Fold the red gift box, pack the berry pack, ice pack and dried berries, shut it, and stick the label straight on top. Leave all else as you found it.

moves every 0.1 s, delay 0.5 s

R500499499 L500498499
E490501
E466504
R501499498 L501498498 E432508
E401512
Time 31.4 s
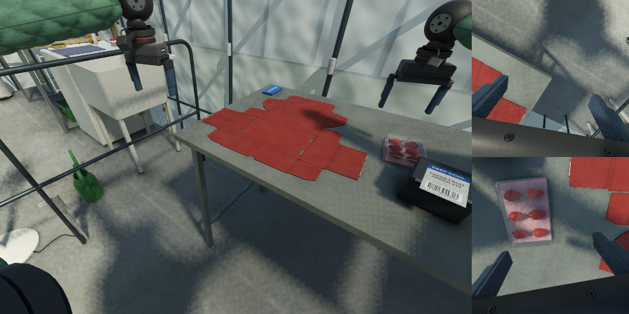C538 R624568391500600500407500536110e671529274 L439557398500600500407500536110e337524327 E521537

E382515
E383515
E403512
E437508
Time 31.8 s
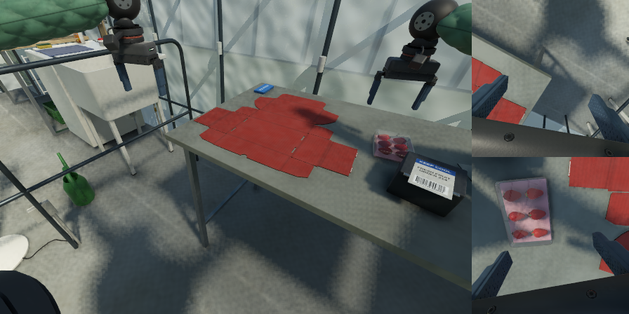C539 R612568399500600500404500530110e667529286 L428557394500600500404500530110e331524315 E517538

hold
hold
hold
hold
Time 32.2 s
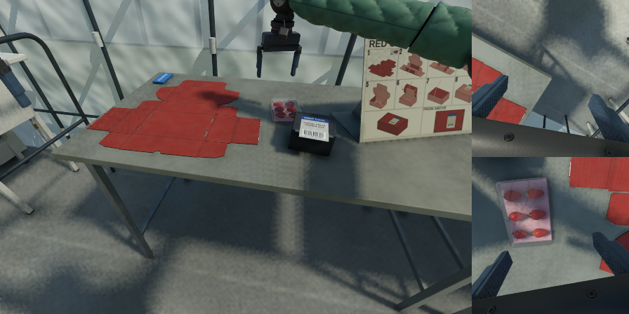C542 R522566432500600500401500483110e622527356 L360556345500600500401500483110e308522231 E490541

hold
hold
R501498499
R501496499 L501496499
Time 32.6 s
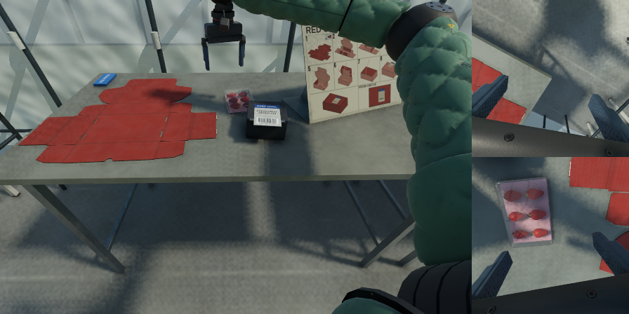C543 R489566433500600500405500468110e600527374 L343555321500600500405500468110e310522200 E481542

R501492499e494496503 L501492499e500491506
R501487500e494490503 L502486499e500484506
R502481499e494484502 L502481499e500479506
R502478499e494483502 L502478499e501478506
R501473499e493481502 L501472500e501476507
R501475499e493482503 L501474500e500477507
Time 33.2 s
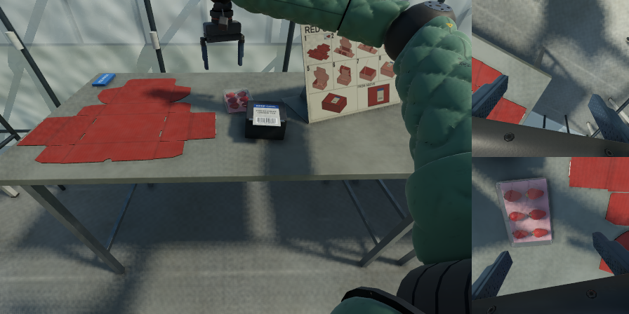C543 R489565433500600500405500468110e600527374 L342555321500600500405500468110e310522200 E481542

R501477500e494482503 L501477499e500477506
R501478500e494481503 L501478499e500476506
R501475499e494479503 L501475499e500474506
R502476499e494480502 L502476499e500474506
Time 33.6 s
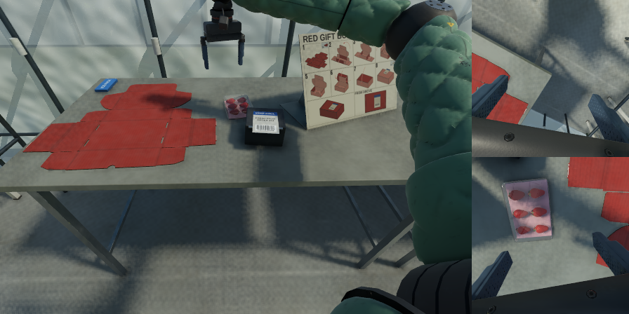C543 R489565433500600500405500468110e600527374 L343554321500600500405500468110e310523200 E481542

R502475499e494480502 L502475499e501474506
R502480499e494484503 L502479499e500478506
R501479499e494482503 L501478499e500477506
R501478499e493480503 L501477499e500475506
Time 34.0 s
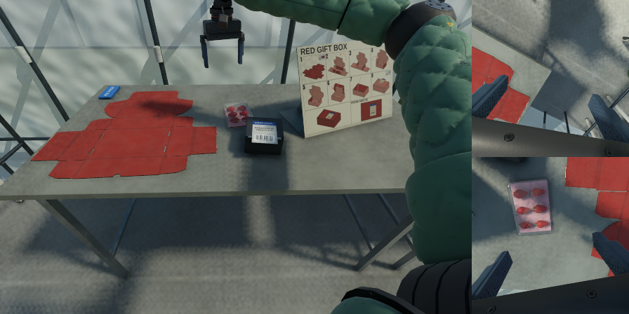C543 R489564433500600500405500468110e600527374 L342554321500600500405500468110e310523200 E481542

R501476499e493480503 L501476499e500475507
R501476499e493480503 L502476499e500475507
R501475499e493479503 L502475499e500474507
R502477499e493480503 L502476499e501474507
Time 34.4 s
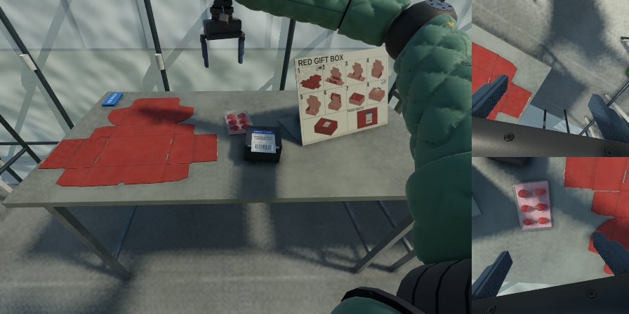C543 R489564433500600500405500468110e600527374 L343553321500600500405500468110e310523200 E481542

R502477500e493481503 L501476500e501475507
R502479500e493483503 L501478500e500477507
R501478499e493482503 L501477499e500476507
R501477499e493480503 L502477499e500475506
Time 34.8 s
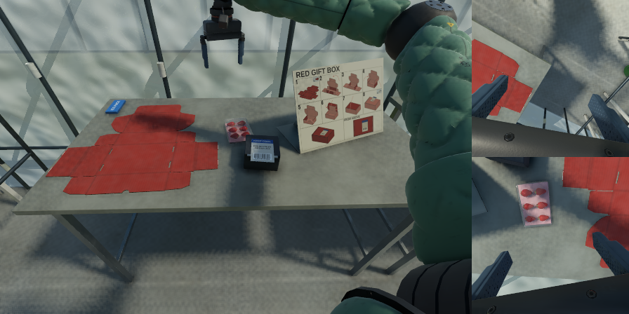C543 R489564433500600500405500468110e600528374 L343554320500600500405500468110e310523200 E481542

R501476499e493480503 L502476499e500475507
R502478499e493481503 L502478499e500475507
R502483499e494482503 L501482499e500476506
R502488499e494488503 L501487499e500482505
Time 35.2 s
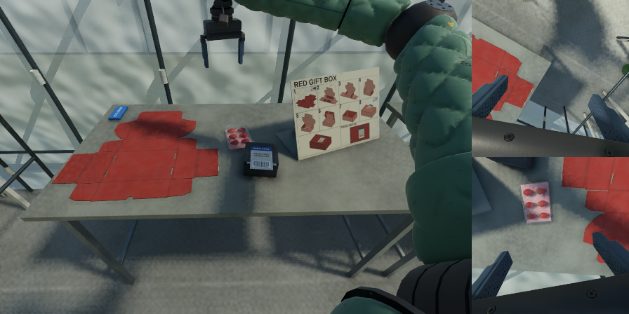C543 R489564433500600500405500468110e600527373 L342554321500600500405500468110e310523200 E481542

R501493499e493496503 L502492499e500489507
hold
hold
hold
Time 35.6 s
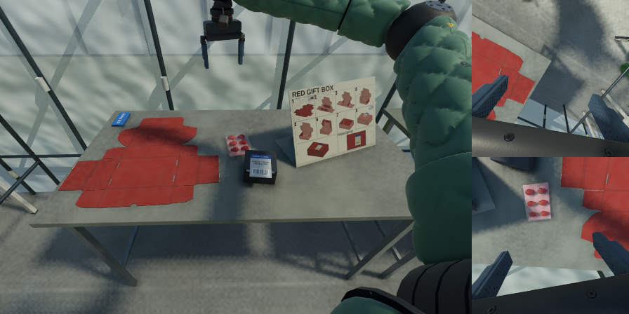C543 R489565433500600500405500468110e600528373 L343554320500600500405500468110e310523200 E481542

hold
hold
R502497499 L501496499
R502493499e493497503 L501493499e501491507
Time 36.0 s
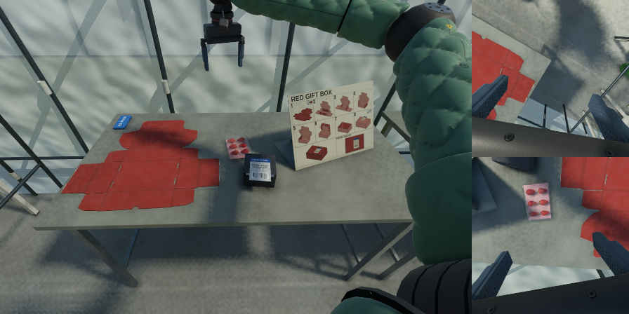C543 R489566433500600500405500468110e600527374 L343556320500600500405500468110e310522199 E481542

R501488499e493491503 L502488499e501486507
R501482499e493486503 L502482499e500480507
R502479499e493483503 L502478499e500476507
R502474499e492479503 L502473499e501473508
R502472499e492479503 L502471499e501473508
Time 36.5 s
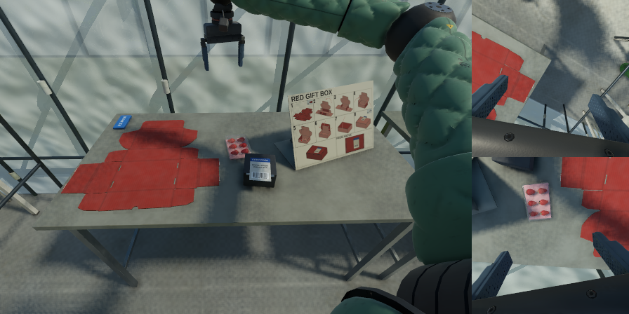C543 R489566433500600500405500468110e600527373 L343555320500600500405500468110e310522199 E481542

R501473499e491480503 L501472499e501474508
R501477499e492482503 L501477499e500476508
R501477499e492481503 L501477499e500476508
R502476499e493480503 L502476499e500475508
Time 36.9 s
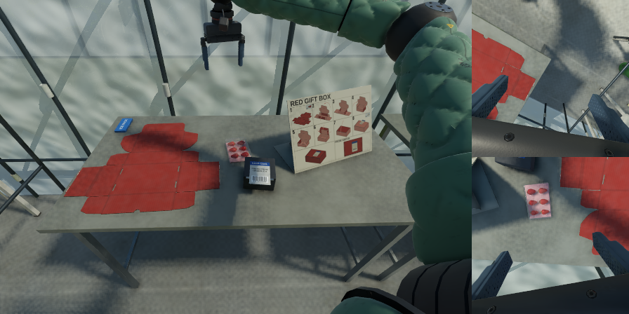C543 R489566433500600500405500468110e601527373 L343555320500600500405500468110e310522199 E481542

R502476499e493480503 L502475499e501474508
R502477499e492481503 L502477499e501474508
R502479499e492483503 L502478499e500476508
R501478499e492482504 L502477499e500476508
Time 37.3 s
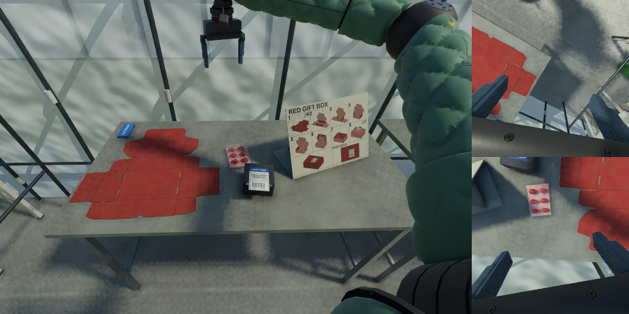C543 R489564433500600500405500468110e600526373 L343554320500600500405500468110e310522199 E481542

R501477499e492480503 L501476499e500474507
R501476499e492480503 L501476499e501473507
R502478499e492482503 L502478499e501476508
R502479499e492484503 L502478499e500477508
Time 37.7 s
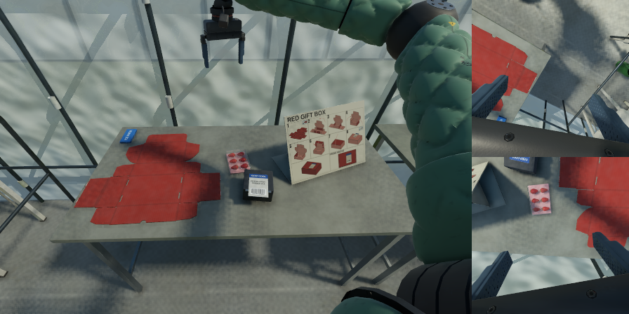C543 R489564433500600500405500468110e600526373 L343553320500600500405500468110e311522199 E481542

R502480499e492483504 L502479499e500477508
R502477499e492481503 L502477499e500474508
R502476499e492480503 L502476499e500473508
R502477499e492480503 L502476498e500474508
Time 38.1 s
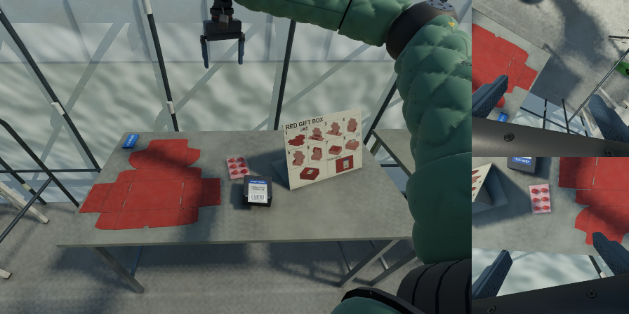C543 R489564433500600500405500468110e600526373 L343554320500600500405500468110e311522199 E481542

R502476499e491479503 L502475499e500473508
R501477499e491480503 L502476499e501474508
R501480499e491484504 L502480499e501477508
R502485499e492487504 L502485499e500479508
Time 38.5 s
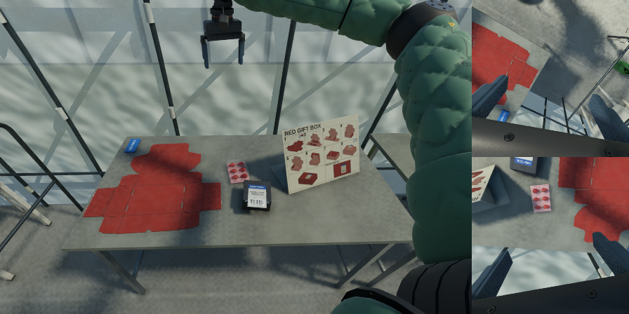C543 R489564433500600500405500468110e601526373 L343554320500600500405500468110e311522199 E481542

R502490499e493490504 L502489499e500483508
R502496499 L502495499
hold
hold
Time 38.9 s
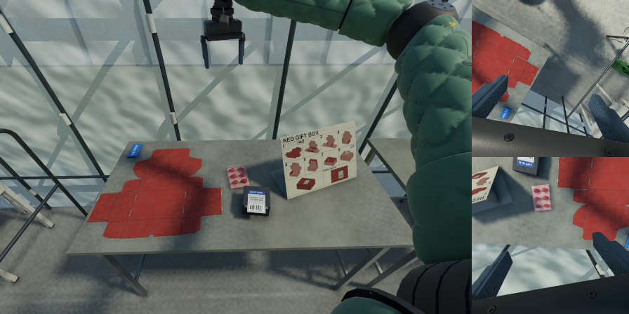C543 R489564433500600500405500468110e601526373 L343554320500600500405500468110e311522199 E481542

hold
hold
B500501500
B503505498
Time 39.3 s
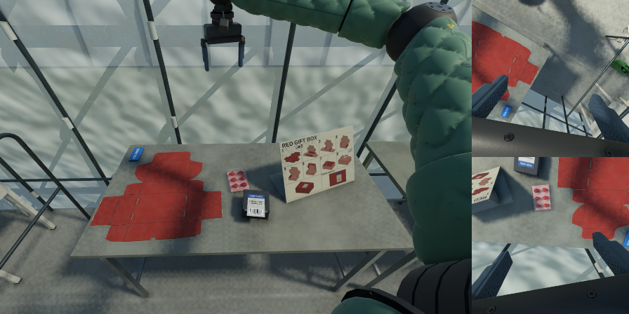C543 R489567433500600500405500468110e601527373 L343556320500600500405500468110e310523199 E481542

B506511494
B510519491
B514526488
B519532485
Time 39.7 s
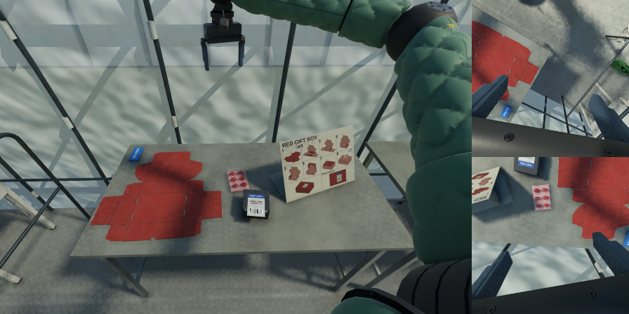C543 R489566433500600500405500468110e601527373 L343556320500600500405500468110e311523198 E481542

B522538482
B524543480
B527548477
B529550476
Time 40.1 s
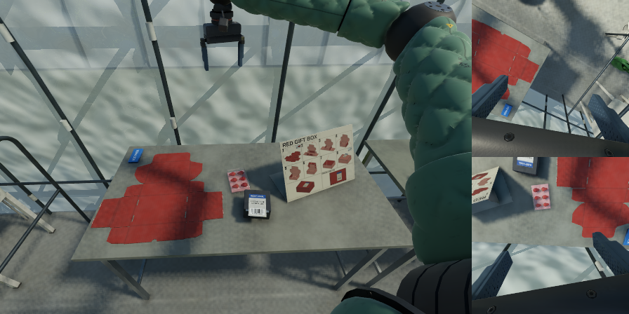C543 R488566433500600500405500468110e599527374 L342555320500600500405500468110e310523198 E481542

B529551476
B531553475
B530552475
B529551476
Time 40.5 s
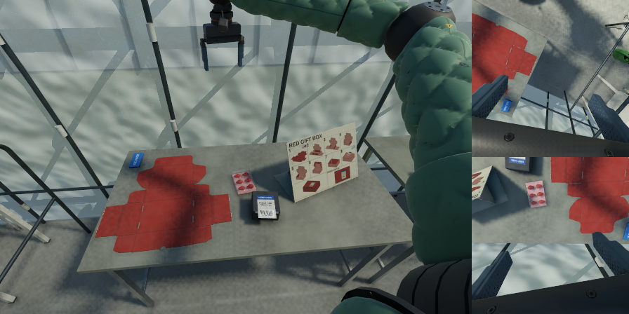C543 R489566433500600500405500468110e601527373 L342556320500600500405500468110e313522197 E481542

B528549477
B527547478
B523541481
B520536484
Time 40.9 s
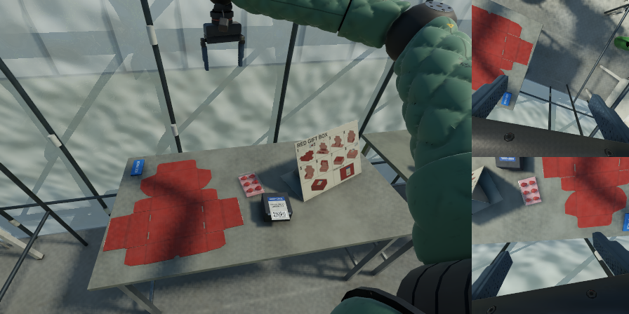C543 R489566433500600500405500468110e602527374 L343556320500600500405500468110e314523197 E481542

B517531486
B513523489
B510517491
B506510495
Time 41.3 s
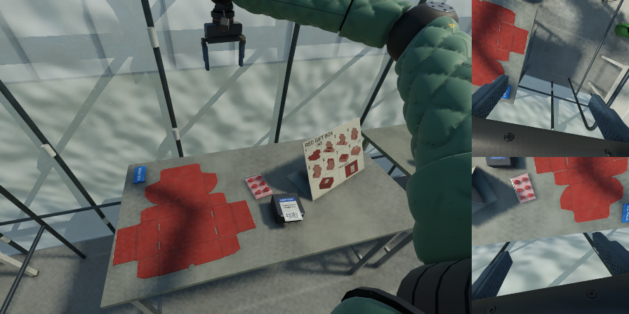C543 R490566433500600500405500468110e604527373 L343556320500600500405500468110e314522197 E481542

hold
hold
hold
hold
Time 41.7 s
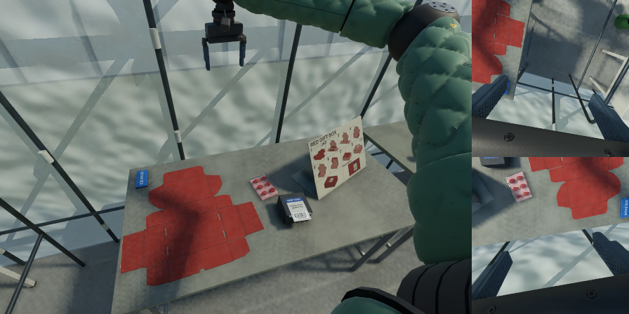C543 R490566432500600500405500468110e604527372 L344556320500600500405500468110e313522198 E481542

hold
hold
hold
hold
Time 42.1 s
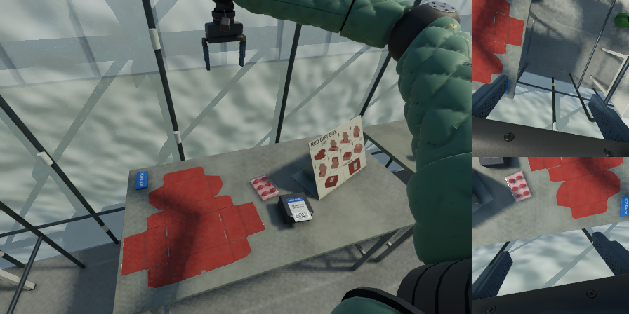C543 R490566432500600500405500468110e602527372 L344555320500600500405500468110e311522198 E481542

hold
hold
E501501
E516512
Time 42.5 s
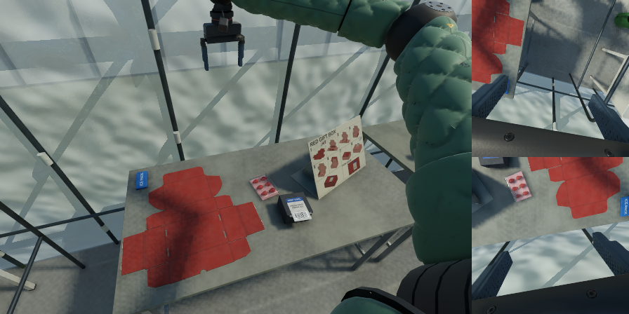C543 R489566433500600500405500468110e601527373 L342556320500600500405500468110e310523199 E481542

E542533
E570555
L501499499 E582564
E571556
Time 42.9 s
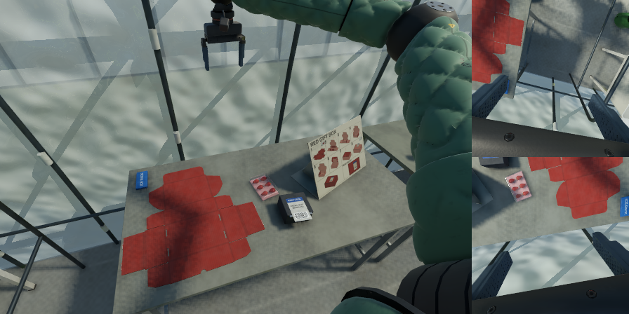C543 R489566433500600500405500468110e601527373 L343555320500600500405500468110e311523198 E481542

R502499498 E545535
hold
hold
hold
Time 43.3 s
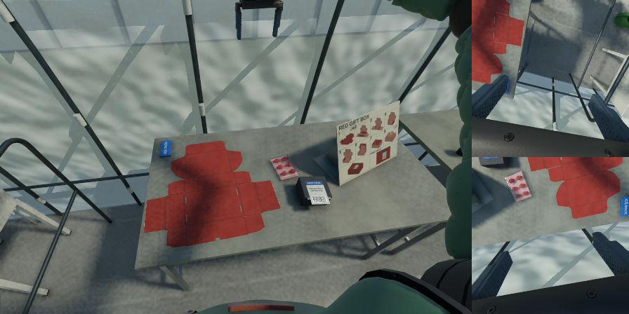C552 R526563433500600500401500485110e626524354 L362552348500600500401500485110e309519235 E492551

hold
hold
hold
R501513487500494500460 L509514494500505500460
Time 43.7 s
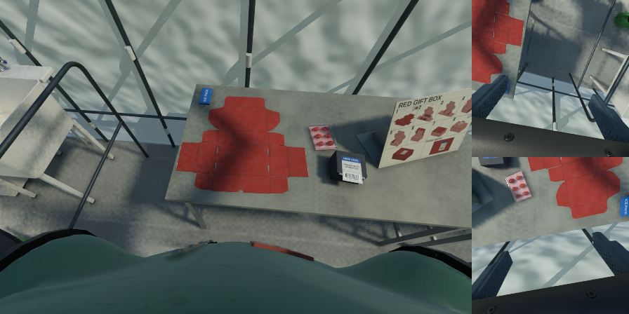C561 R566560426500600500400500505110e648520329 L389549375500600500400500505110e314516275 E503559

R500529476500489500460 L516531489500511501460
R501542467499485500460 L522545486499516501460
R501546464499483500460e513522492 L525549485499518501460e503505513
R500548463499482499462e513521491 L525551484500518500460e503503511
R499549462499481499500e513523491 L525552484500519500466
R499549461499481500500e512525491 L524553484500519500500
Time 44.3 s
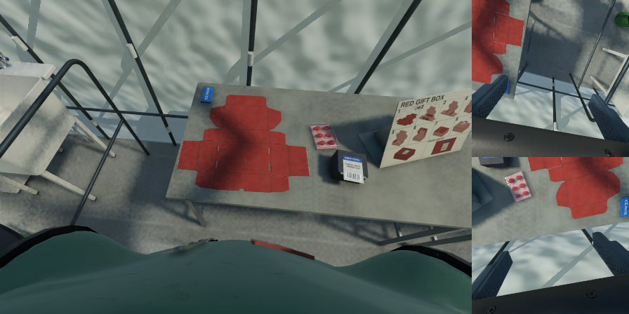C561 R567561424500600500400500503106e650521327 L390551376500600500400500508110e314517276 E503560

R499548463499482500500e511523491 L524552485499518501500
R499549463499482500500e509522492 L525553485499518501500
R500548463499482500500e507521493 L526552485500518500500
R500548463499482500500e507523493 L525551484500518500500
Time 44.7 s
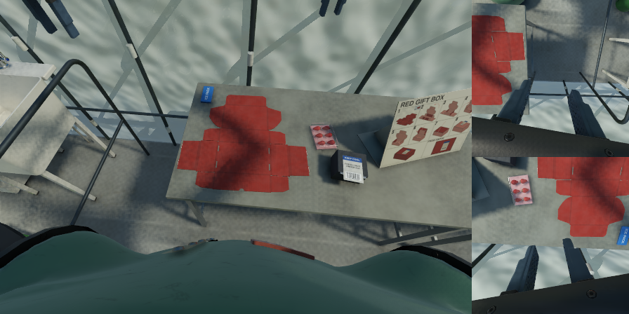C561 R567581410501600499402501479028e657530322 L400572370499600499405499532041e313521278 E503560

R500549461499481499500e506523494 L525552484499519501500
R500547463499482500500 L525550485500518501500
R499549462499482500500 L525553484500518500500
R499548463500482500500e503520495 L524551484500518500500
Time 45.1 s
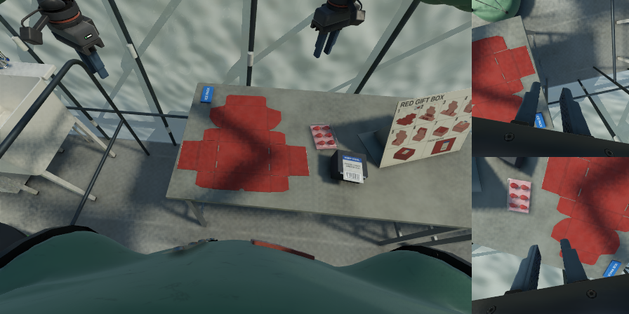C561 R566602395502600499411502454028e664539316 L409595365497600498418499557028e315523284 E503560

R499548462500481500500 L524552485499518500500e524509543
R499548462499482499500 L524552485499518501500e527510546
R499549462499482499500 L525553485500519501500e530515547
R499548464499482500500 L524552485500518500500e531519544
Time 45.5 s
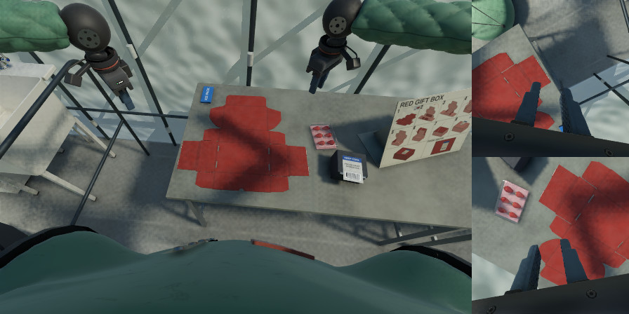C561 R565623380504600498427501431028e668548311 L420618359496600499436498576028e319525295 E503560

R499549462499481500500 L525552484500518500500e533522544
R499548462500482500500 L525552484500519500500e535526543
R499547463500482500500 L524551485499518500500e537528541
R499546464499482499500 L523550485499518500500e537529538
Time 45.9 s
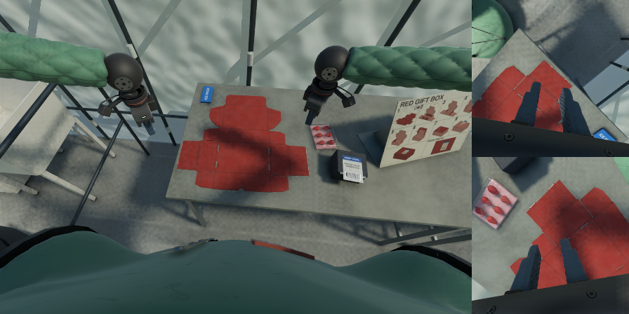C561 R564644364505600499448501415028e670556308 L430641353495600499458499591028e328529311 E503560

R499542467499484499500e495514505 L520545487500516501500e534530531
R498534473500487500500e494517502 L516536488500513500500e523533520
R498523480500491500500 L512525492500509500500e510531508
R499513488 L505514494500505500500e503524501
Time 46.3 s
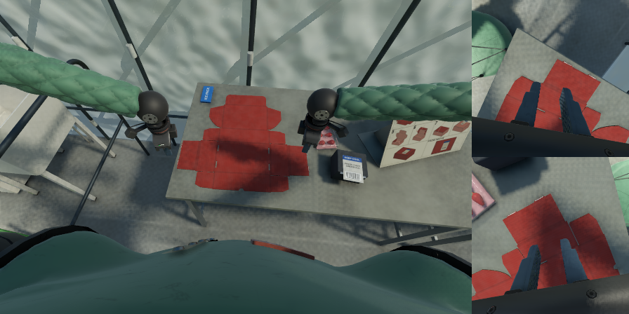C561 R563664349506600499472501404028e670564306 L440663346494600500484499599028e340538328 E503560

R499502496500498500500 Le502508501
L499499499
hold
hold
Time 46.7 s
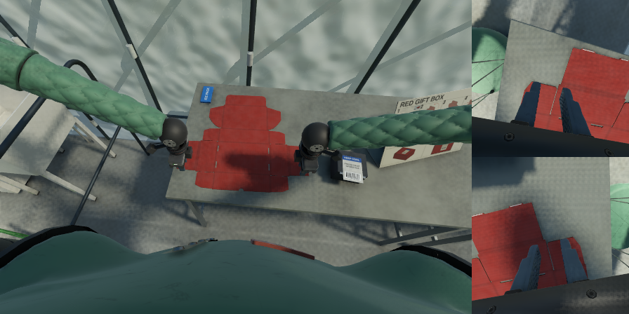C561 R563683336507600500495500400028e668572305 L448682341493600500507500600028e352551340 E503560

hold
R500498499
R499497499 L499498498
hold
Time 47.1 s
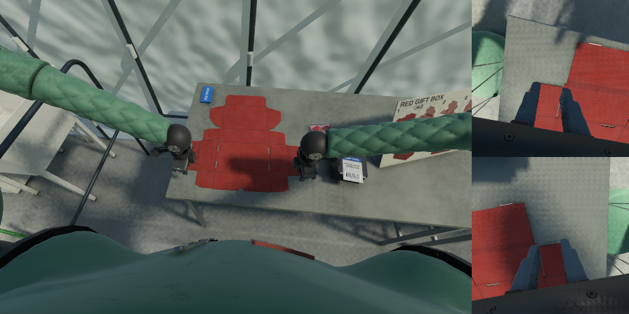C561 R563686333507600500500500400028e668575305 L450686340493600500511500599028e353556340 E503560

hold
hold
R496515499 L502515499e500522498
R493532500 L503532500e497546491
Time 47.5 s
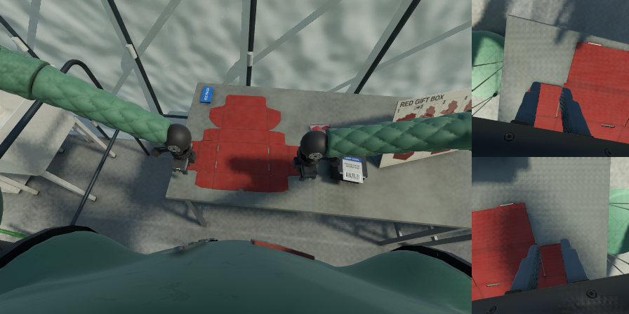C561 R563686333507600500500500400028e668575305 L450686340493600500511500599028e352556340 E503560

R492542500 L503543500e496557487
R492539500 L502540500e498551486
R495533499 L502533498e502537492
R497522498 L501523498
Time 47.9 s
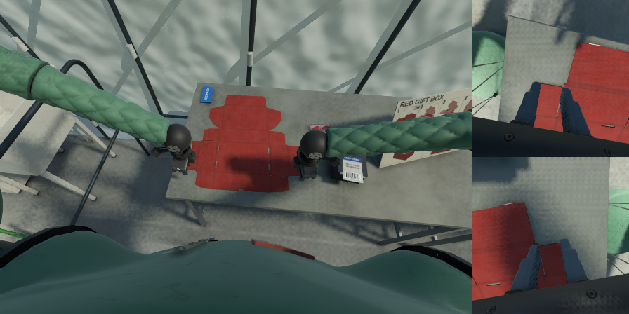C561 R563686334506600500500500400028e668575305 L450686340493600501511500599028e352556340 E503560

R500511499 L501511499
hold
hold
hold
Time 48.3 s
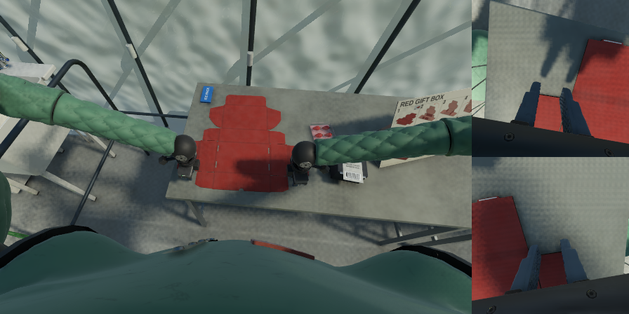C561 R560703334507600499500499400028e663583309 L451703340492600500511501599028e351576335 E503560

R497500499 L505500499
R493499499 L509499498
R493499500 L509499498
R496499500500500500500 L505499499501500500500
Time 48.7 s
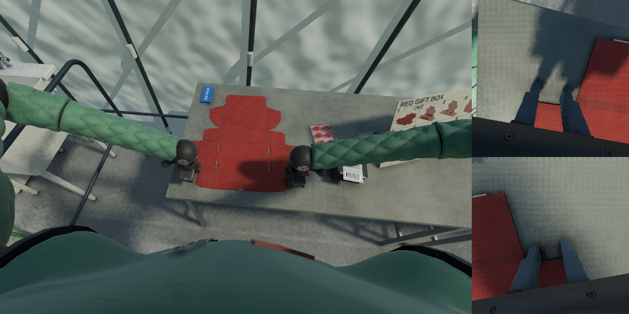C561 R559707334506600500500500400028e661587310 L451707341493600501511500599028e351581334 E503560

R496498500504500500500 L504498499504501499500
R496496499509499500500 L504496498508501498500
R496496499511500501500 L504496498510501498500
R495496499511501501500 L505496498511499498500
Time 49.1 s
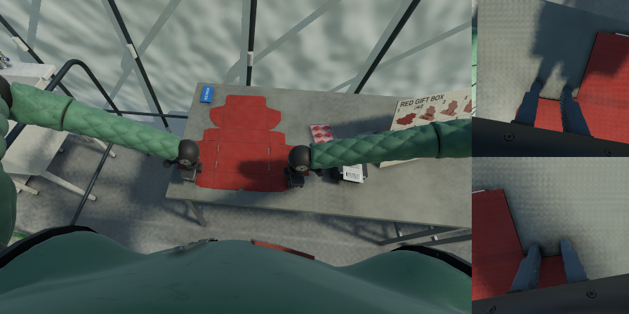C561 R558707334507600500499500400028e660587311 L453707341492600501511500599028e353582335 E503560

R496496499507505502500 L504495498508495497500
R495494498503507503500 L504494498503492497500
R494488499501506503500 L506489498501494496500
R491482499501502504500e501493503 L510482498500498496500e499492501
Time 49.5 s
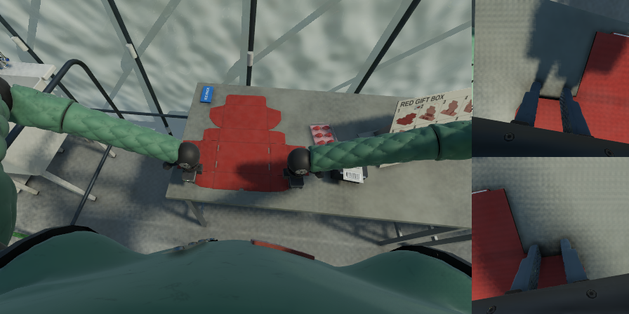C561 R558706334509599507499507400028e660588310 L453706340492599508511493599028e352582334 E503560

R484475500500500504500 L516475498499500496500e502488507
R477471500498500505500 L523471497497500496500e506489510
R468473501495499505500 L532473497495501496500e514492516
R461478502492497505500 L539479497492503496500e523493523
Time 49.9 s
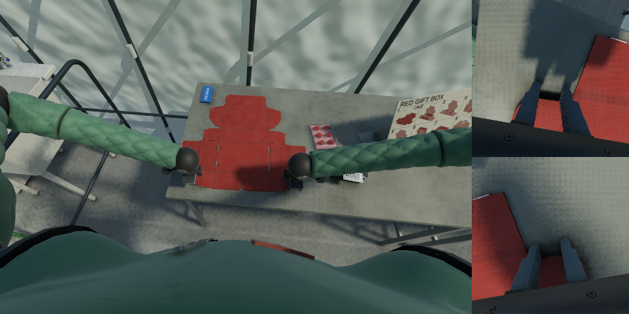C561 R558705334509599515491515402028e662590308 L453705341492598516503484599028e350585332 E503560

R459485503491495505500 L540485498490505496500
R459491503492494505500 L540491497490506496500
R461501501495495504500 L539502496494505496500
R464510500498497503500 L536510496498503497500
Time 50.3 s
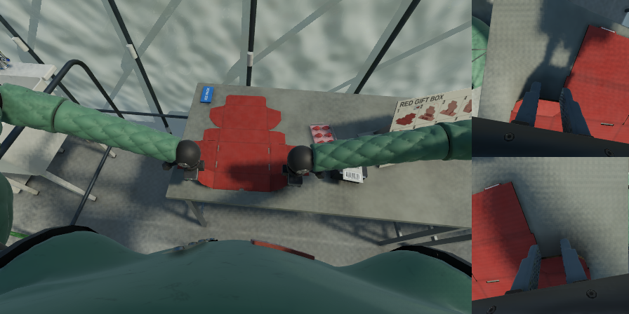C561 R552695335505599513491513401028e662586310 L459695340495599513502487599028e350581333 E503560

R476520498 L524520496500502498500
R490525499e486515506 L510525498e515516504
R497527498e490513502 L502527498e510514502
R498524500e492512501 L501524499
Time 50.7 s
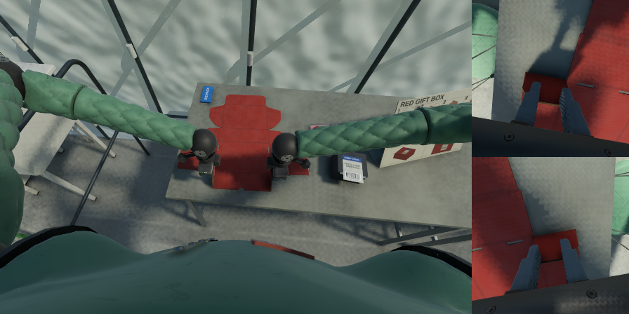C561 R536690335499600501498501400028e653586319 L475690339501600500509500600028e360579341 E503560

R500517499e495509500 L499516500
R501508499 L499508499
R502498499 L498498499
R505490499 L495490499
